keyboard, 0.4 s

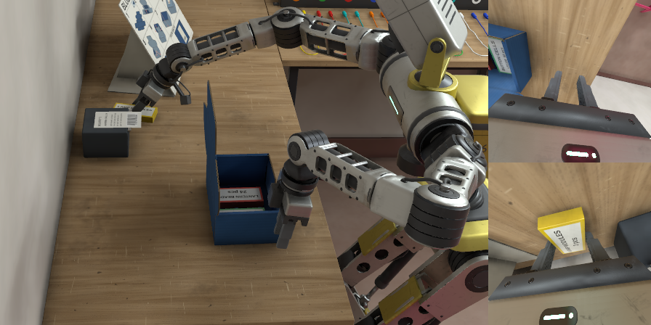R -236 1075 1792, -58 81 8, -13 0 -99, 58. L 125 963 1158, -15 99 0, 9 2 -100, 31. Base. Camera 1093, 3 57 82, 100 -5 0

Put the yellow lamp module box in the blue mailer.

R> d2 r6 s1 x6
